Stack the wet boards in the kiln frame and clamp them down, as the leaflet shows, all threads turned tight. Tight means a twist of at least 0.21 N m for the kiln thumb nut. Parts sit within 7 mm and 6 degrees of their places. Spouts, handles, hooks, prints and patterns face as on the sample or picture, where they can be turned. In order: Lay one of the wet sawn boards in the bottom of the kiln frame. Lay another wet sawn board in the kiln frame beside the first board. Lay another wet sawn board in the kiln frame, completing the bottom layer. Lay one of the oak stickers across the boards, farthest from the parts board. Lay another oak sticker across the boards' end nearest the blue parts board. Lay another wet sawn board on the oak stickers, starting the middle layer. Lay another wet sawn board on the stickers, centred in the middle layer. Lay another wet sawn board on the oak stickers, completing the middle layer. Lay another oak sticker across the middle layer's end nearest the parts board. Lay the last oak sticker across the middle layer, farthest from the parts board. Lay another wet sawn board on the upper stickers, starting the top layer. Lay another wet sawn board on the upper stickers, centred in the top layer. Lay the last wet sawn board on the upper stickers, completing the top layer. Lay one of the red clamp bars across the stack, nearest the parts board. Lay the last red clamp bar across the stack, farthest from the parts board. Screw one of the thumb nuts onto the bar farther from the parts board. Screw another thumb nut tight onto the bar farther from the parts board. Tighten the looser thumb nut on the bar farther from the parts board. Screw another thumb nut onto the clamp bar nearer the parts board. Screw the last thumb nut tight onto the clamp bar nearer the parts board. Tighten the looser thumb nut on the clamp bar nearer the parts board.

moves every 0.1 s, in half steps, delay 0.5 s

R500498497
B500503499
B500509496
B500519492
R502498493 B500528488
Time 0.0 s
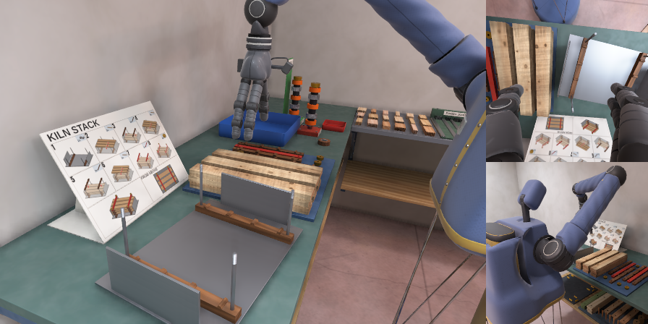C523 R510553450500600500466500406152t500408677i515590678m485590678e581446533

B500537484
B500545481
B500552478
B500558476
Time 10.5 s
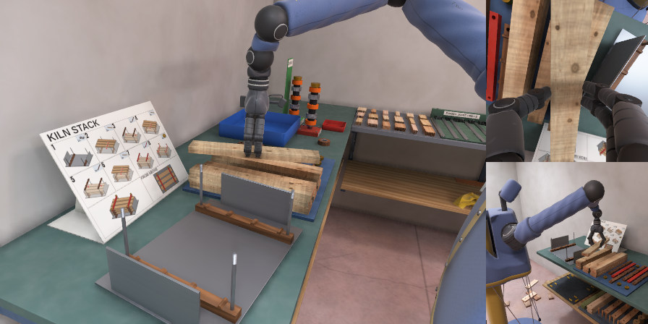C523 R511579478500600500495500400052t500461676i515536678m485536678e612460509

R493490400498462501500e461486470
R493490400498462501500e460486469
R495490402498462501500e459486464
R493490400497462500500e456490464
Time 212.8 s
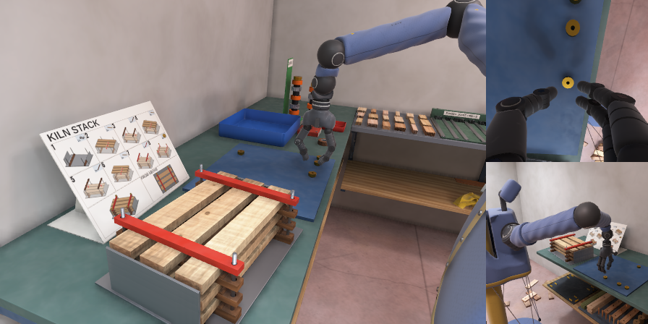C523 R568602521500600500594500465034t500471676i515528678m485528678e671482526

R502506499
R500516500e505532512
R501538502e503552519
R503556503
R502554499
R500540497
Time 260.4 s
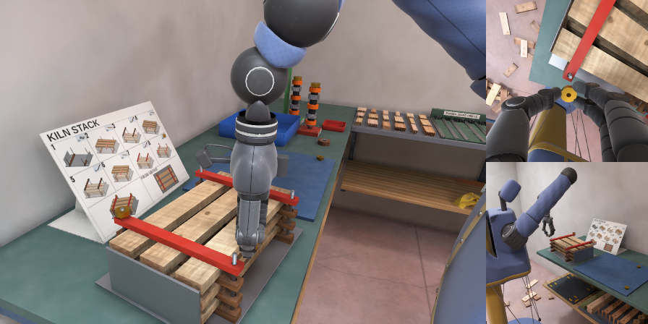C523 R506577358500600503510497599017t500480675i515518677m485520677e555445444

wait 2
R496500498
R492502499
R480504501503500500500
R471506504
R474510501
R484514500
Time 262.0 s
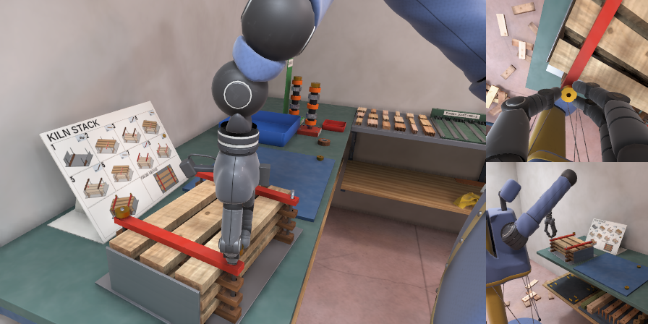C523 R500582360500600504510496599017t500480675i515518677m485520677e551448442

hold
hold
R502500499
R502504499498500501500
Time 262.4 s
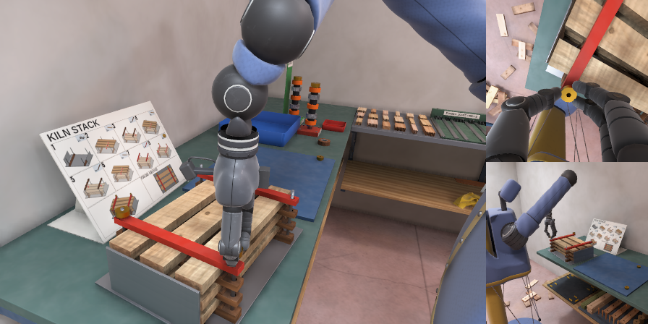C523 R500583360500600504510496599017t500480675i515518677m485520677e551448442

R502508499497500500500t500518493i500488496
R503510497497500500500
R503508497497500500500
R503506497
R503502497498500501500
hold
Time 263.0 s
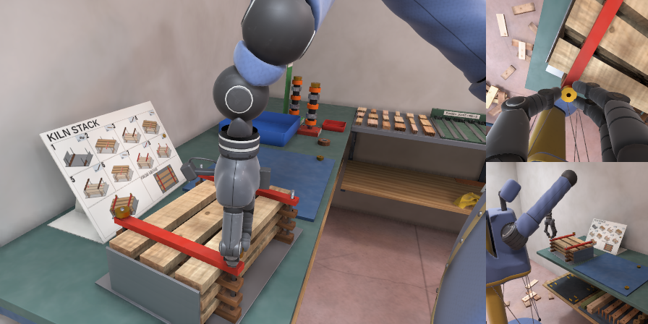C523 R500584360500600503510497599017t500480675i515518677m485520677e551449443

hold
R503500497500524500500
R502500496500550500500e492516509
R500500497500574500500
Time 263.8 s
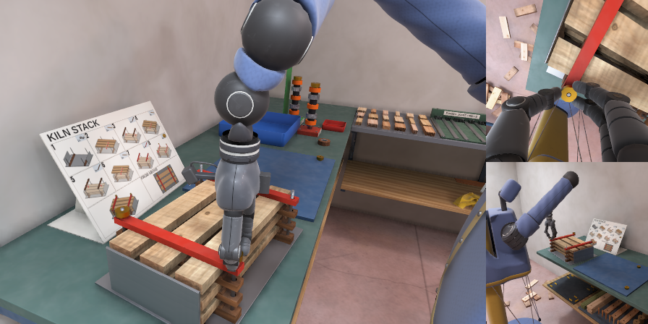C523 R500585360499600501522499598017t500480676i515519677m485520677e550452445

R500502497500604500500e487534519
R500502497500602500500
R502500499500600500500
R500502497501598502500
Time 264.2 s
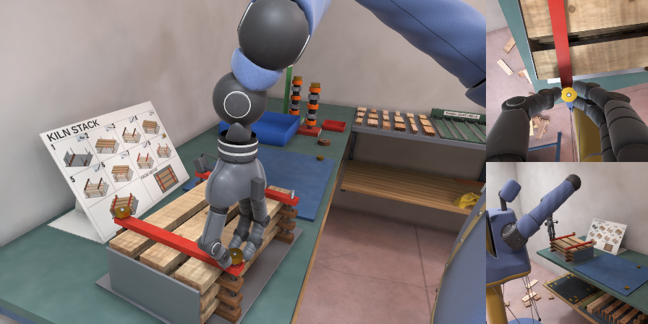C523 R499585360500600501578500563017t500480676i515519677m485520677e547458449

R502502496501598502500e490528513
R503500497501598502500
R502502499500598500500
R500502497500598500500e490530513
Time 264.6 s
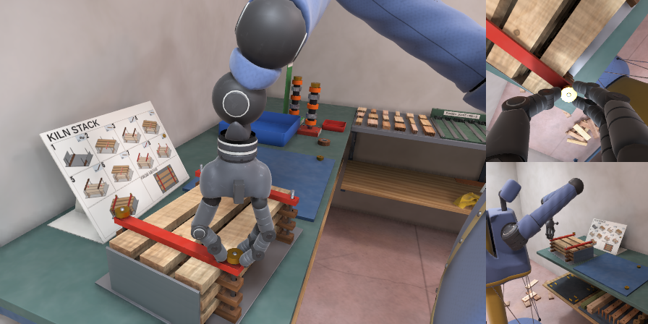C523 R499585361500600501600500493017t500479676i515519677m485520677e545465453

R502500499501598502500
R502502496501598502500
R502502496500596500500
R502500496500592500500e500502503
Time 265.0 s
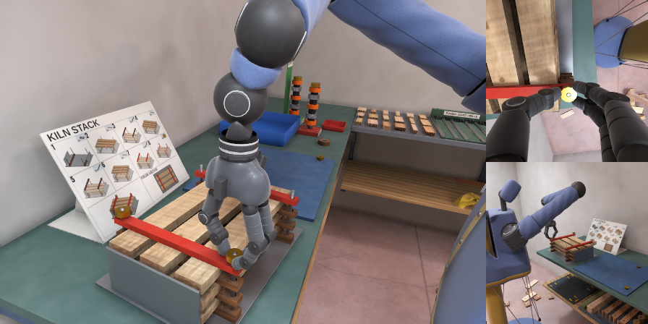C523 R500585361500600501571501429017t500479676i515519677m485520677e543471456

R502502496501592502500e507478496
R502502496501594502500e503490497
R503500497500598500500
R500502497500598500500
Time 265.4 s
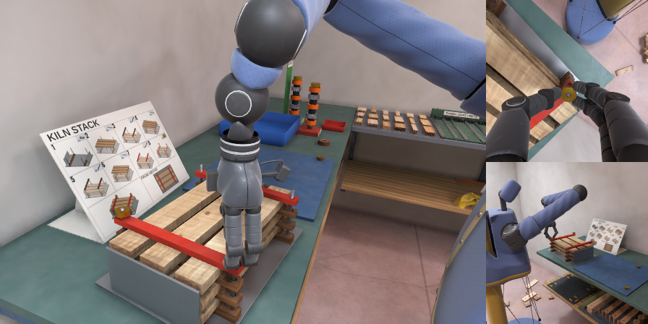C523 R500586361500600501507501400017t500479676i515519677m485520677e541477458

R502502496500594500500t500513495i500491497m500488496e493518504
R502502496500580500500t500504499i500497499m500497499e505484493
R500502497500554500500t500499500i500501500m500501500e503492497
R502500499500508500500t500498500i500502500m500502500
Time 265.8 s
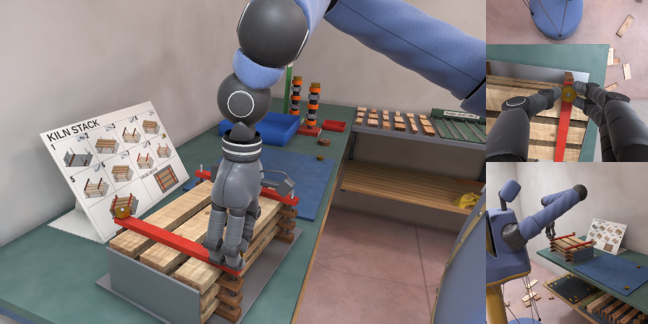C523 R501586361500600501442500419017t500479676i515518677m485520677e542475458

R500500500500462500500t500497500i500503500m500503500
R498498501502428499500i500503500
R499496498502408499500t500498500
R499494498500402500500i500502500
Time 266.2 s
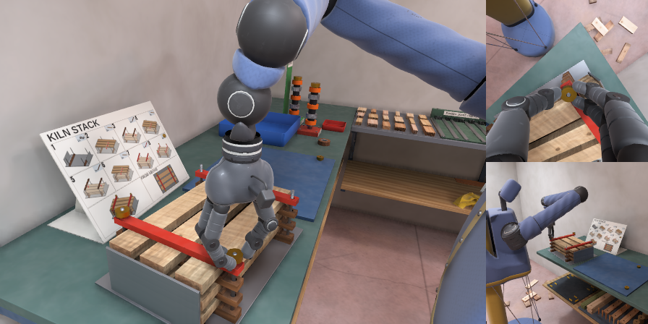C523 R501586361500600501405500468019t500478676i515519677m485521677e542475458

R499496498500402500500t500498500i500502500m500501500e510474494
R499496498500400500500i500502501m500502501
R499496498500400500500i500502501
R499498498500402500500i500502501e511474491
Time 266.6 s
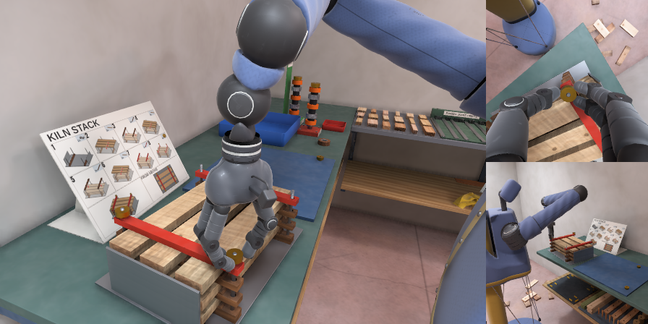C523 R500586361500600501421501439025t500476676i515522677m485524677e542473457

R499498498500402500500t500499500
R500498497500402500500
R499498496500402500500e510472484
R499498496500400500500
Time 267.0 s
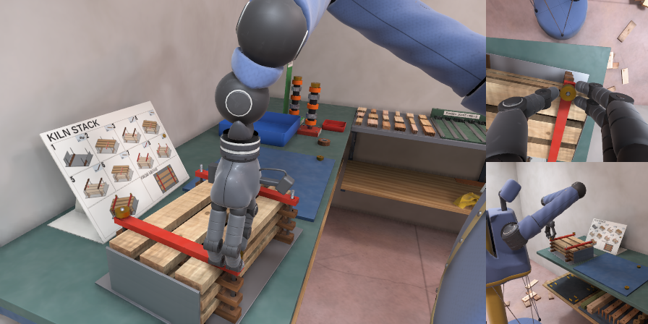C523 R500585361500600501483501401028t500474676i515524677m485525678e544467455

R500498494500400500500
R500498494500400500500e511472482
R500498497500402500500
R500498497500402500500
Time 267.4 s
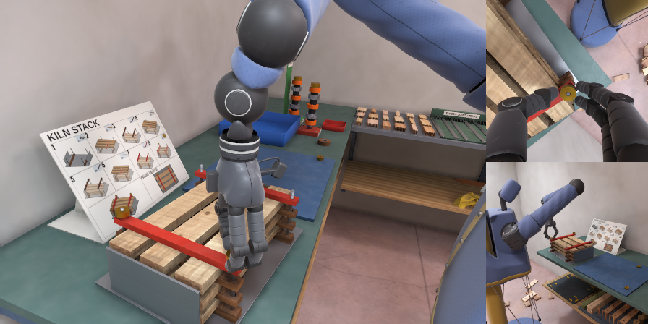C523 R500585361500600501553501415030t500473676i515526678m485526678e547461452

R502498496500402500500e511472480
R502498496500400500500
R502496496500400500500
R500498497500402500500e513472478
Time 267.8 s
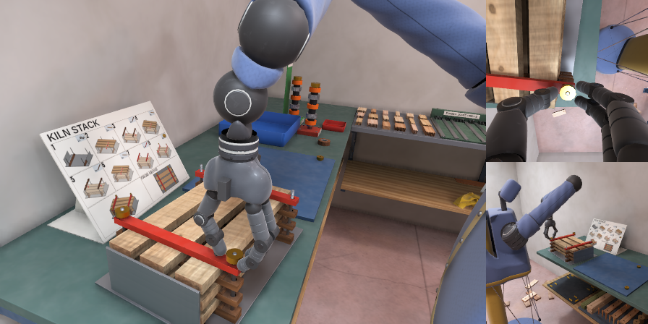C523 R499585361500600501596500473030t500473676i515526678m485526678e549454448

R502498496500402500500
R503498497500402500500
R503498497500402500500e515472477
R503498497500402500500
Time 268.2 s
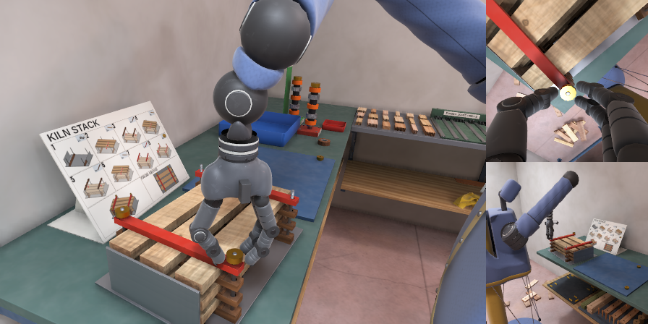C523 R500585360500600501589500545030t500473676i515526678m485526678e552448443

R503498497500402500500
R503498497500400500500e516474473
R503498500500402500500
R504496499500402500500
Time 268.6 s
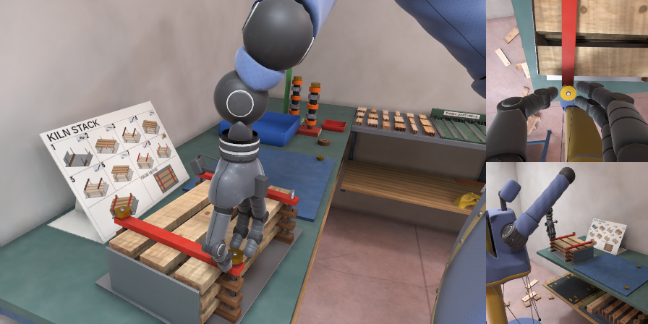C523 R500585360500600501536499593030t500473676i515526678m485526678e555441437

R503496500500400500500e515474469
R502498499502410499500t500507500i500495500m500495500
R502498499500428500500t500510500
R502498499499452498500t500506501i500495500m500495500
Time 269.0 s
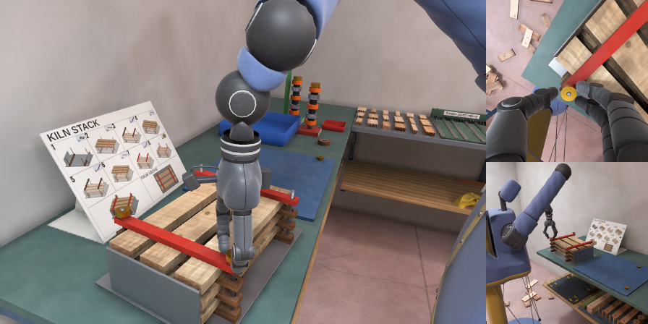C523 R500585360499600501464499593030t500473676i515526678m485526678e559435431

Rt500501500i500495500m500499500
R502498499500496500500t500504499i500497499m500496499
Rt500513495i500491497m500491497
Rt500517493i500489495m500488495
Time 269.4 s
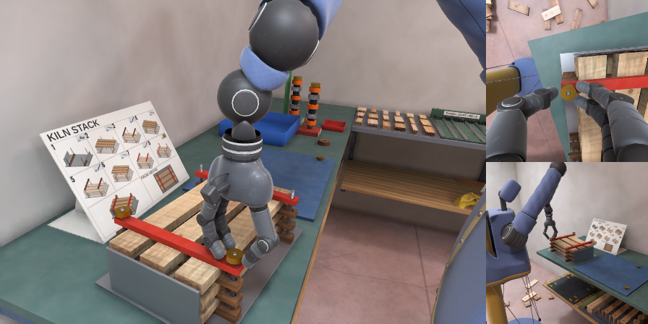C523 R501585360500600501413499549026t500476676i515524678m485524678e562430425

Ri500489496
R500498497500504500500t500515494i500488496m500487496
R500498497500524500500
R500498497500548500500t500515494e492512512
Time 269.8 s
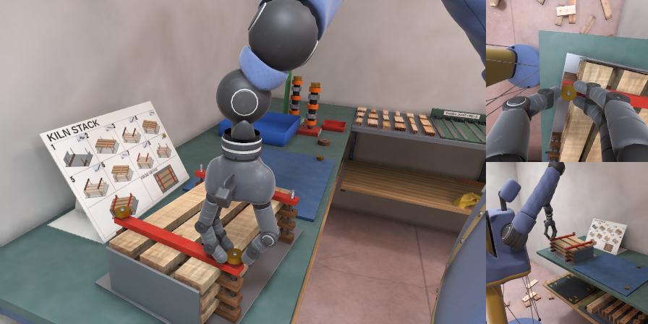C523 R501585360500600501407500536020t500479677i515521678m485521678e562429424

R499498496500572500500t500516494
R499498496501588502500t500518493i500487496m500486495
R499498496500596500500t500520491i500485495m500484494
R499498496500600500500t500521490i500484494m500482493
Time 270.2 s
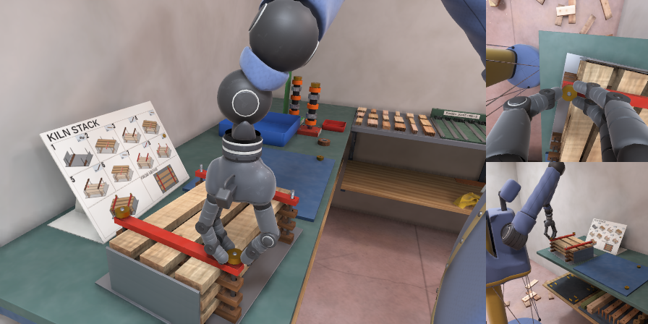C523 R501585360500600501408500539017t500481676i515520678m485520678e562430425

R500498497500600500500e484530530
R499498498501598502500i500484494
R499498498501600502500
R499498498500600500500e482532531
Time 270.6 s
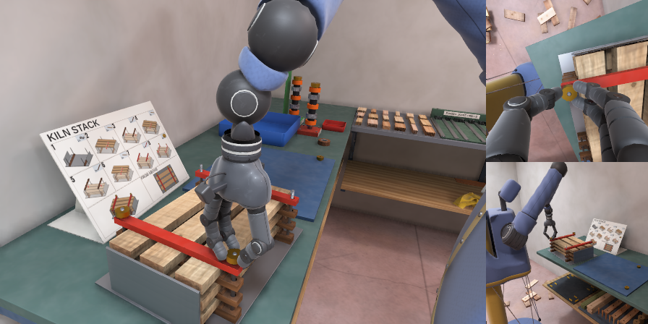C523 R501585360500600501442499582016t500481676i515520678m485520678e559435431

R499498498500598500500
R500498500500598500500
R502498499498600501500e487532527
R502498499500600500500
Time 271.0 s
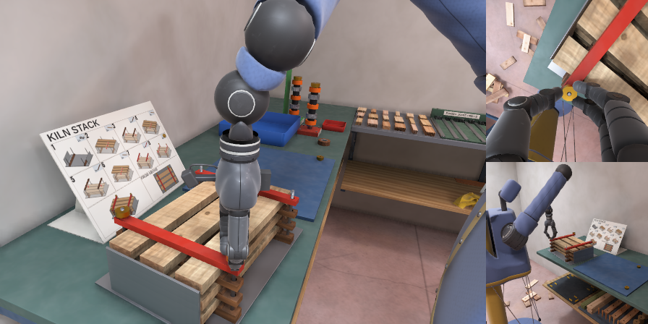C523 R500585360500600501512499599016t500481676i515520678m485520678e555441437

R502498499501598502500
R502498499501598502500
R502498499500600500500e488532523
R502498499500600500500
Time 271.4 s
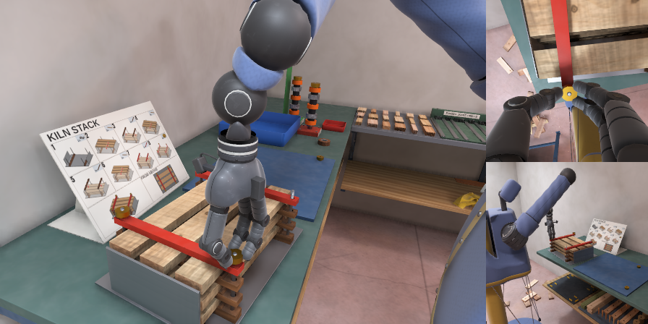C523 R499585360500600501576499565016t500481676i515520678m485520678e552448443

R502498499500600500500
R503498497501598502500e489530520
R503498497501598502500
R503498497501598502500e489528518
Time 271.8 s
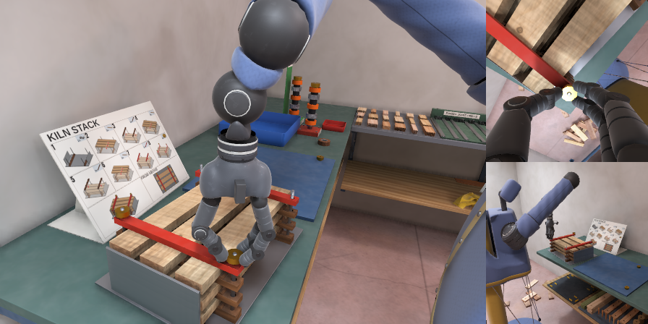C523 R499585361500600501600500497016t500481676i515519678m485520678e549454448

R503498497500598500500
R503500497500600500500e490530516
R503498497500600500500
R505498496501598502500
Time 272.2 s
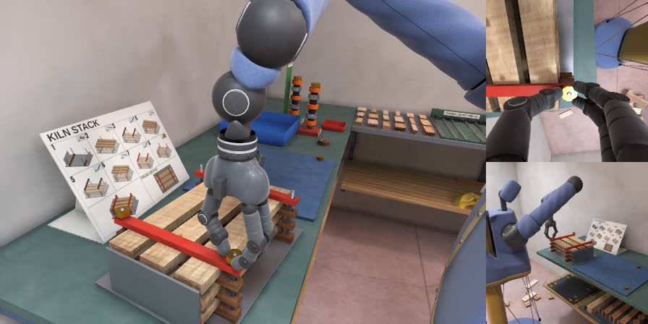C523 R499585361500600501572501430016t500481676i515519678m485520678e547461452

R503500495501598502500e491526511
R503500495500600500500
R503498495500600500500
R502498496500598500500e491526508
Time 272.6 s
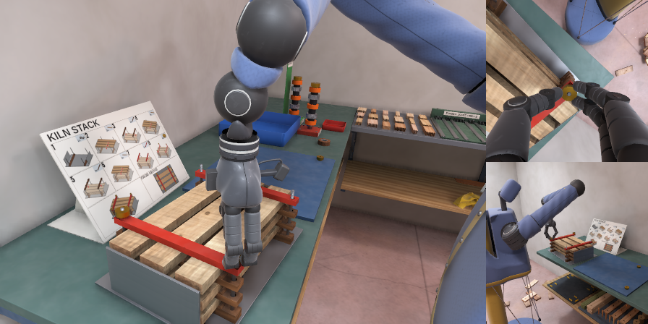C523 R500585362500600501506501400016t500481676i515519678m485520678e545467455

R502500496500590500500t500512495i500491497m500491497e497506500
R502498496501574502500t500501500i500499500m500499500e500496497
R502498496501540502500t500499500i500501500m500501500
R500500497500492500500t500498500i500502500m500502500
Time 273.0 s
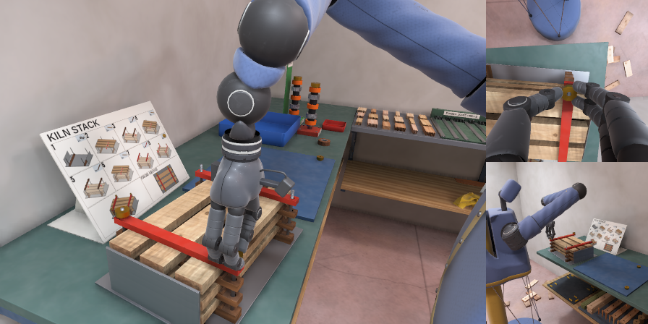C523 R501585361500600501438500422016t500481676i515519678m485520678e543473458

R499500498500450497500t500497500i500504500m500503500e505488496
R497498500502420499500t500495500i500505500m500505500
R497498497500406500500t500494500i500505500m500505500
R499498498500402500500t500496500i500503500m500502500e510474494
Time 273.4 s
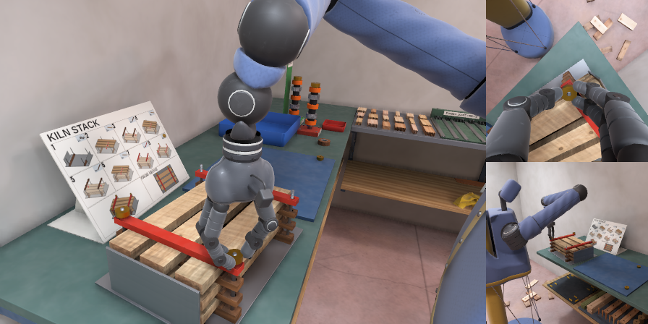C523 R501585361499600501405500470018t500480676i515520678m485521678e542474457

R500498500500402500500i500501500
R499498498500400500500
R497498497500400500500e509474489
R499498498502402499500
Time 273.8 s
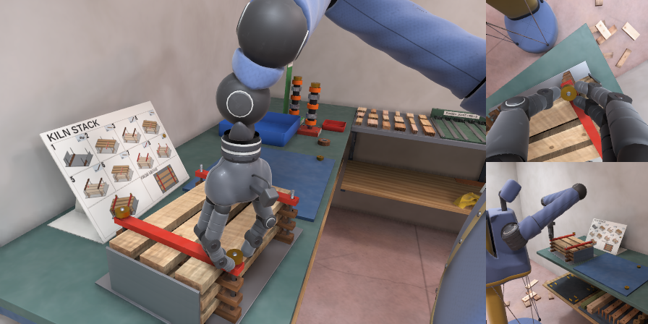C523 R500585361500600501424501434026t500475677i515524678m485525678e543470456

R500496497500402500500
R499498496500402500500e512474487
R500498497500400500500
R499498496500400500500e511470480
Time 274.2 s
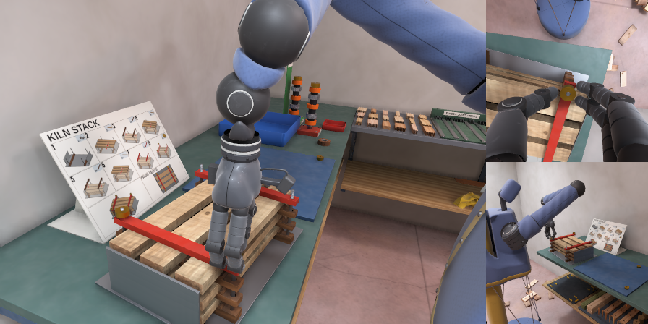C523 R500585361500600501488501401031t500473677i515526678m485526678e546464453

R499498496500402500500
R499498496500402500500
R502498496500402500500e511472480
R502498496500402500500
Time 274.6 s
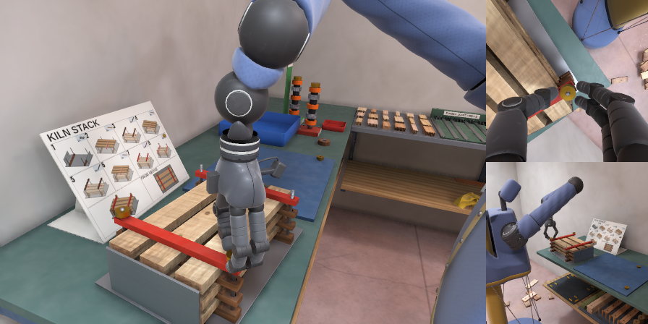C523 R500585361500600501558501418031t500473677i515526678m485526678e548458450

R502496496500400500500
R500498497500402500500e512472477
R502498496500402500500
R502498496500402500500
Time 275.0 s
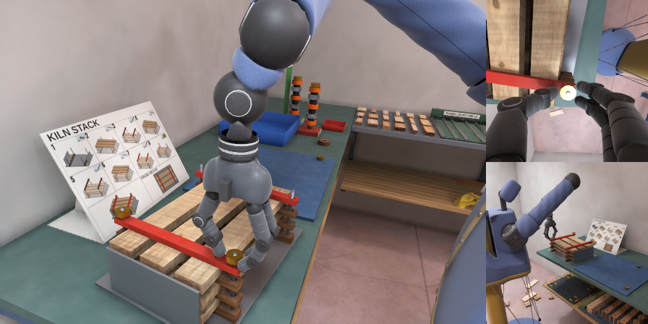C523 R499586361500600501598500478031t500473677i515526678m485526678e551451445

R503498495500400500500e515474474
R503498497500400500500
R503498497500402500500
R503498500500402500500e515472471
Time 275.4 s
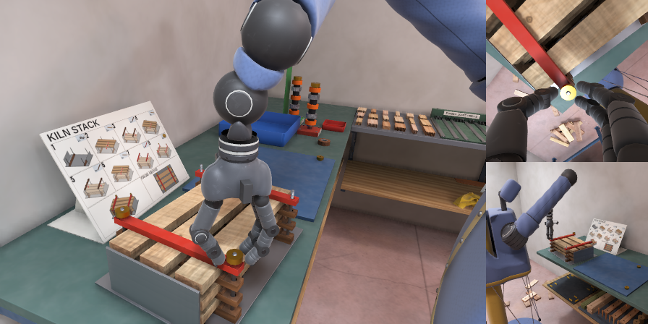C523 R499585360500600501587500549031t500473677i515526678m485526678e553444440

R504498499500402500500
R503496497500400500500
R503498497500402500500
R503498500500402500500e515476466
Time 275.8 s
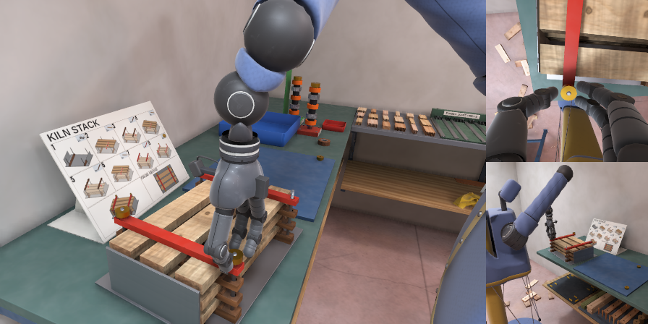C523 R500585360500600501531499595031t500473677i515526678m485526678e557438434

R503498500500402500500t500502500i500498500m500498500
R502496499500414500500t500505500i500490500m500495500
R502498499500434500500
R502498499500462500500t500505500i500495500m500495500
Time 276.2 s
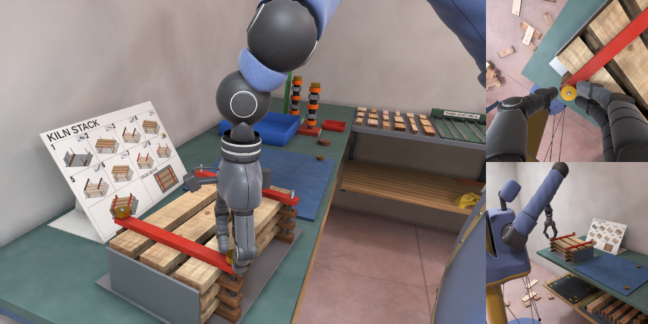C523 R500585360500600501459499591031t500473677i515526678m485526678e560432427

R502498499500486500500t500505500i500501500m500495500
Rt500505500m500500499
Rt500506498i500493498m500495498
R502498499500502500500t500512495i500486496m500489496
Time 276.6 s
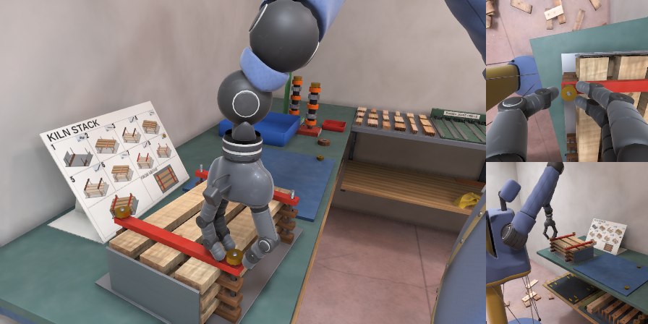C523 R501585360500600501411499546024t500475677i515522678m485523678e564427421

R500500497500520500500t500514494i500484495m500487496
R502498496500542500500t500514494m500486496e491510511
R502498496500568500500t500516493i500486495
R502498496500586500500t500518492i500484494m500485495
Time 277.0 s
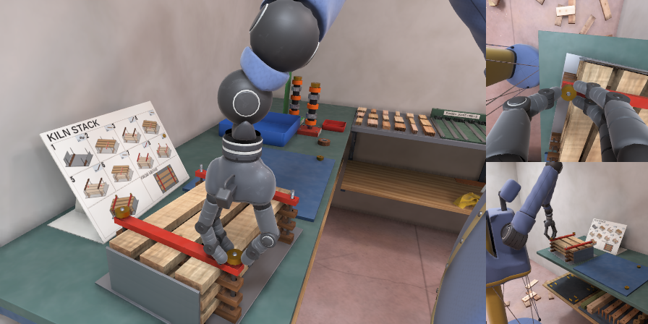C523 R501585360499600501407499536019t500479677i515521678m485522678e564427420

R500498494500596500500t500520491i500482493m500483493e482528534
R499498496500600500500t500520491m500482493
R499498496500600500500
R500498497500600500500e482530534
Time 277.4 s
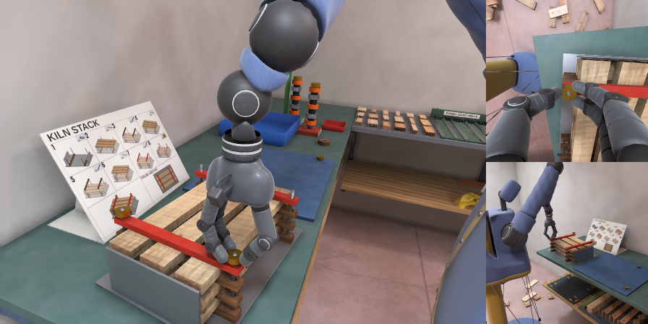C523 R501585360500600501421499561016t500480676i515518678m485520678e562429423

R500498497500600500500
R500498497500598500500
R500498497500598500500e484532530
R500498497500600500500
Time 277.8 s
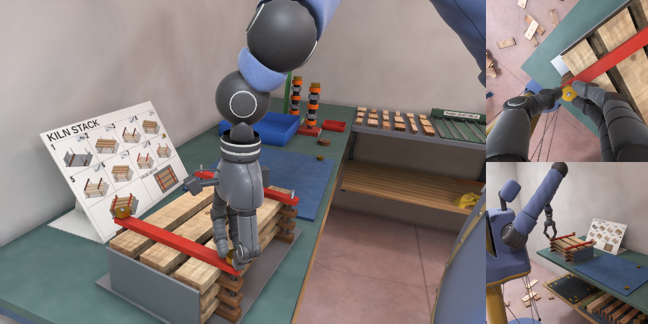C523 R500585360500600501481499598015t500481676i515518678m485519678e559435430

R500498497501600502500
R500500497501600502500e484532527
R500498497500598500500
R500498497498598501500
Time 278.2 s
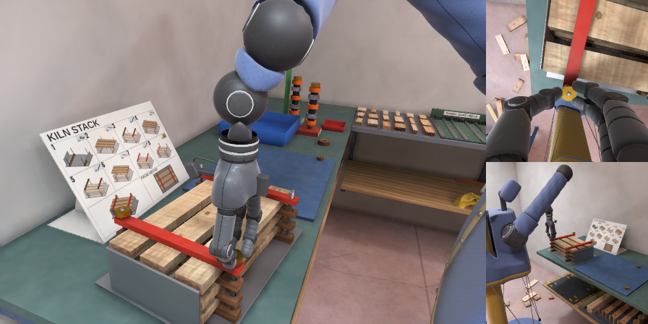C523 R499585360500600501552499585015t500481676i515518678m485519678e555441437

R502500499498600501500e487532527
R502500499500600500500
R502498499500598500500
R502498499501598502500
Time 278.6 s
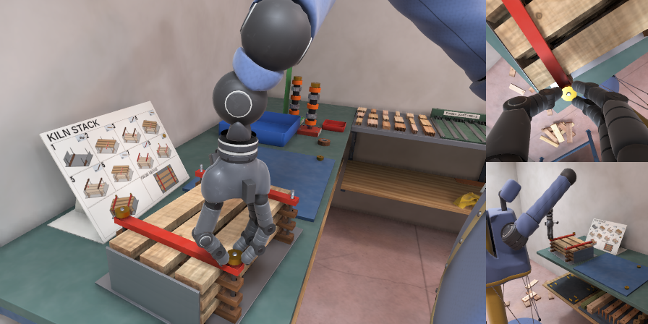C523 R499585361500600501596500528015t500481676i515518678m485519678e552448442

R502500499501600502500e489530518
R502500499500600500500
R503500497500600500500
R503500497500600500500e487530516
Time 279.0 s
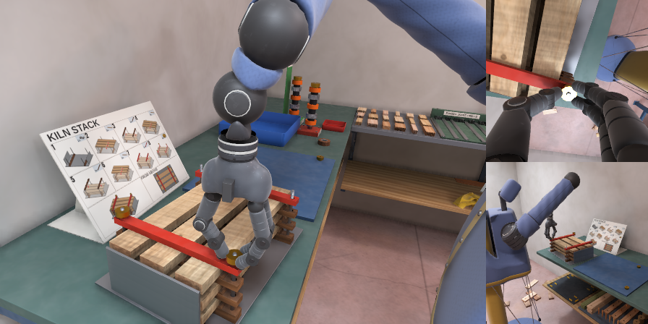C523 R499585361500600501590500456015t500480676i515518678m485519678e549454448

R503500497501598502500
R503500497501598502500
R503500497500600500500e490532513
R503500497500600500500
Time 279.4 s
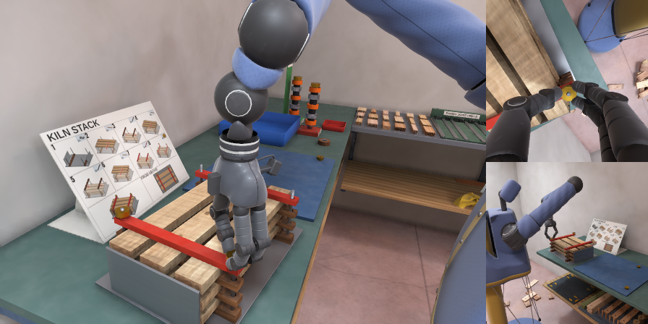C523 R500585361500600501537500407015t500480676i515518678m485519678e547461452

R502500496500600500500
R502500496500598500500e489528509
R502500496500594500500t500514494i500488496m500489496e494512502
R502500496503578500500t500503499i500497499m500497499e503482492
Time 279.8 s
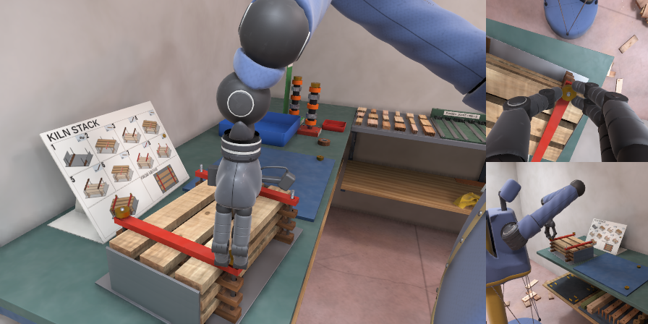C523 R500586361500600500465500406015t500480676i515518678m485519678e545467455

R502500496503550500500t500499500i500501500m500501500e506476489
R502500499500500500500t500498500i500502500m500502500
R500500500500456500500t500497500i500503500m500503500
R500498500500424500500t500495500i500506500m500505500e508478491
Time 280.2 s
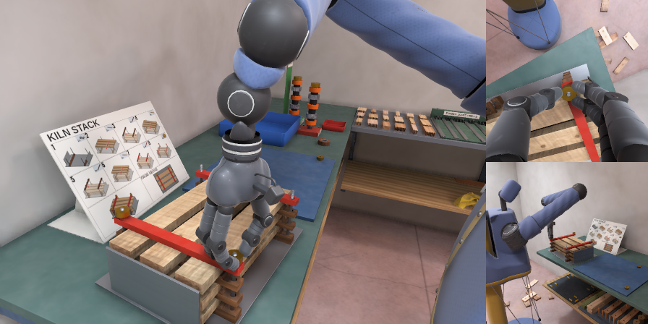C523 R501586361500600500412500453015t500480676i515518678m485519678e543472457

R499498498502408499500t500494500i500507500m500506500
R499496498502402499500t500496500m500505500e511472488
R497498497500400500500i500502500m500502500
R499498498500404500500e512474490
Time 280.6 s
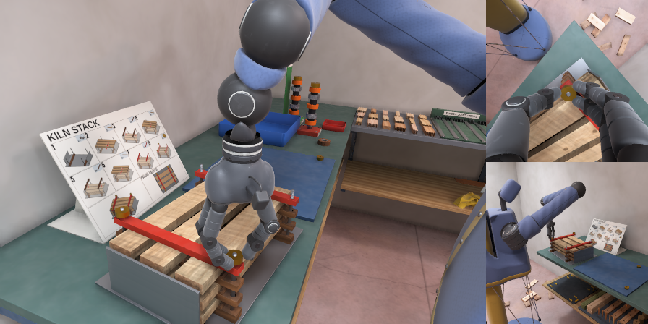C523 R501586361500600501409500459021t500477676i515521678m485521678e544468455

R499500498500410500500m500499500e506484492
R499498498500412500500e503494497
R500498497502408499500
R500498497502404499500
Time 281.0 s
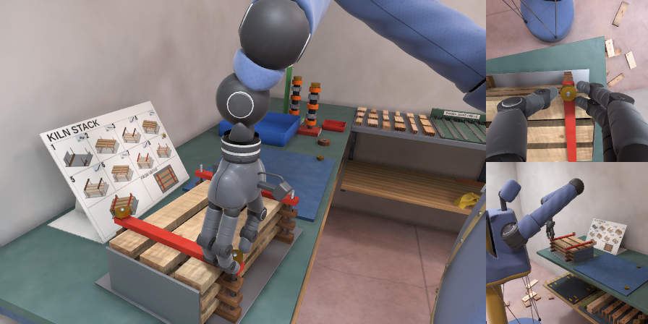C523 R500586361500600501458501409032t500472676i515527678m485527678e547462452

R499498496500400500500e510474484
R499498496500400500500
R499496496500400500500e513472481
R500498497500402500500
